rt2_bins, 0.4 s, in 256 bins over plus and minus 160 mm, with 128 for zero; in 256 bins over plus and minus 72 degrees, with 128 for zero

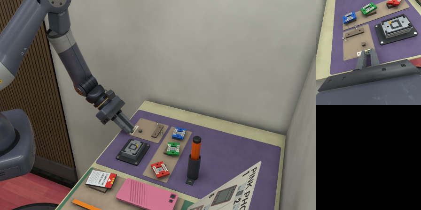R 506 -11 14, 53 -54 -65, -72 -70 0, 15. Base. Camera 267 -829 714, 33 75 -57, 92 -39 1

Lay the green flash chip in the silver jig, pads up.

0 125 117 158 128 128 128 225 128 128 128
